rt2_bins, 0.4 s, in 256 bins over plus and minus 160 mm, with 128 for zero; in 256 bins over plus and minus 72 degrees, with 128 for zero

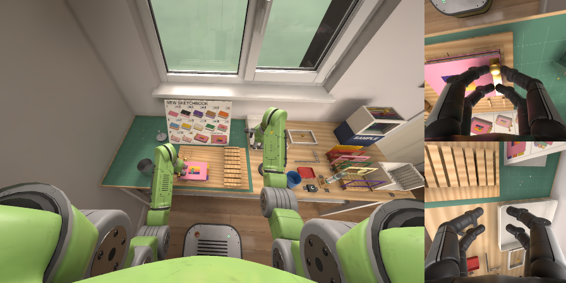R 574 -215 188, 25 4 -97, 97 -1 25, 39, tips 19 -28 147, 18 28 147, -18 28 147, -18 -28 147. L 430 206 72, 14 -2 -99, 18 98 0, 17, tips 18 16 147, 18 -18 147, -18 -8 144, -18 8 144. Base. Head 2 55. Camera 106 3 834, 58 2 -82, 4 -100 0

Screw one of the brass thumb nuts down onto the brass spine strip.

0 128 128 128 128 128 128 175 128 128 128 128 128 128 128 128 128 128 128 128 121 120 128 128 128 47 251 128 128 128 127 127 128 128 128 128 128 128 128 128 128 128 128 128
